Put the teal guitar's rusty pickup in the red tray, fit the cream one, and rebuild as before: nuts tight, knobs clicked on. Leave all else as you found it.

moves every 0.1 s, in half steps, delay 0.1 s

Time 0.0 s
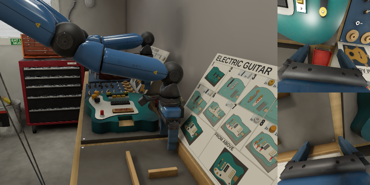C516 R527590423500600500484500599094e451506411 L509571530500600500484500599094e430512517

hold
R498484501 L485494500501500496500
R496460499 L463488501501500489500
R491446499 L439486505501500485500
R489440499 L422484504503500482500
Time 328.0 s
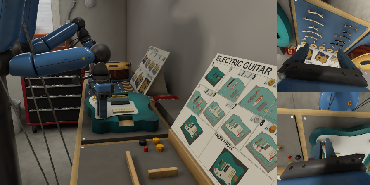C516 R467579450500600500464500593017e390525430 L438550578535593512466500594094e361526523

R500498500500610500500
R500498500500614500500
R500498500500614500500
R500498500500614500500
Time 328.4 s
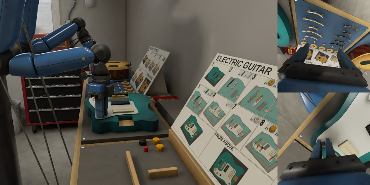C516 R467579450500600500545500589017e390525430 L438550578535593512466500594094e361526523

R500498500500614500500
R500498500500614500500
R500498500498612501500
R500498500498614501500
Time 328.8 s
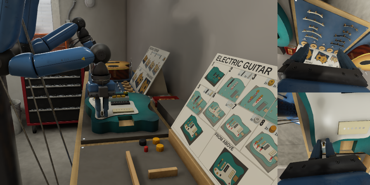C516 R467579450500600500597500524016e390525430 L438550578535593512466500594094e361526523

R500498500500614500500
R500500500500494500500
hold
hold
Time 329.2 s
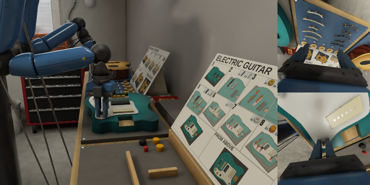C516 R467579450500600500600500492017e390525430 L438550578535593512466500594094e361526523

hold
hold
R500500500500538500500
R500500500500576500500
R500500500500590500500
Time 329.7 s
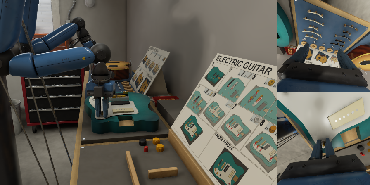C516 R467579450500600500599500483016e390525430 L438550578535593512466500594094e361526523

R500500500500590500500
R500500500500590500500
R500500500500584500500
R500500500500552500500
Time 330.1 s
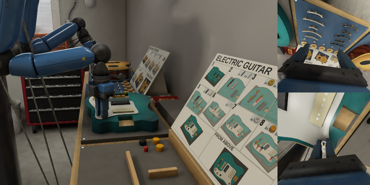C516 R467579450500600500566501425017e390525430 L438550578535593512466500594094e361526523

hold
hold
R500500500500502500500
hold
R500500500500502500511
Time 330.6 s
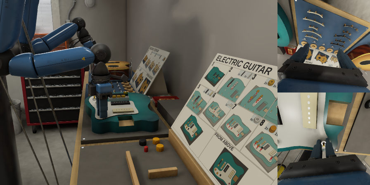C516 R467579450500600500548500412016e390525430 L438550578535593512466500594094e361526523

hold
hold
hold
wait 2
R500494500
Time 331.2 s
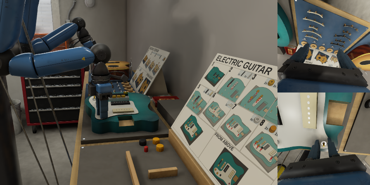C516 R467579450500600500547500412027e390525430 L438550578535593512466500594094e361526523

R500468500
R501446497500496500510
R518454490500478500500
R538472481500456500500
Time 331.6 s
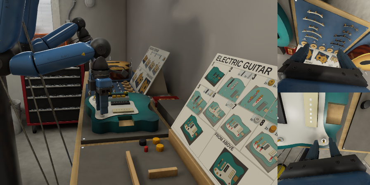C516 R467573450500600500548500412038e391525430 L438550578535593512466500594094e361526523

R553486477500428500500
R560494472498408501500
R567498468498402501500
R573498464500402500500
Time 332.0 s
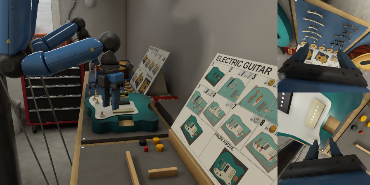C516 R478569445500600500585500447037e401527435 L438550578535593512466500594094e361526523

R576498463500400500500
R580498462499398498500
R582500461499396498500
R584502460500394500500
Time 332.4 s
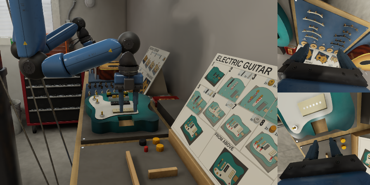C516 R495569437500600500598500520037e417529437 L438550578535593512466500594094e361526523

R578508462500392500500
R567520468499392498500
R551538475499392498500
R536554482499394498500
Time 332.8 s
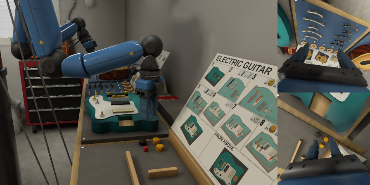C516 R512571429500600500552500585037e434527435 L438550578535593512466500594094e361526523

R520554491499410498500
R508546498499434498500
R500530500500460500500
R498514501500482500500
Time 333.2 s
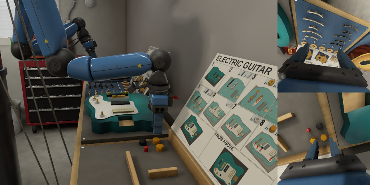C516 R517582426500600500488500599037e438526434 L438550578535593512466500594094e361526523

R500506500499494498500
hold
hold
hold
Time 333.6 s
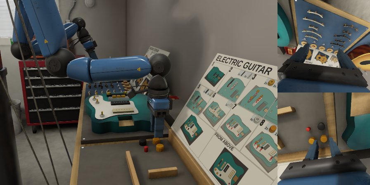C516 R517584426500600500480500598037e438526434 L438550578535593512466500594094e361526523

hold
R498516501
R498534501
R500538500
R502532499
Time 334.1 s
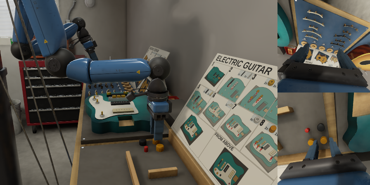C516 R517588426500600500480500598037e437526434 L438550578535593512466500594094e361526523

R500518500
hold
hold
R500500500501500502478
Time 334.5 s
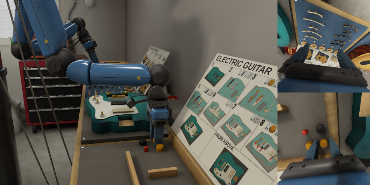C516 R517593426500600500480500598037e438526434 L438550578535593512466500594094e361526523

hold
R500500500500500500500
hold
hold
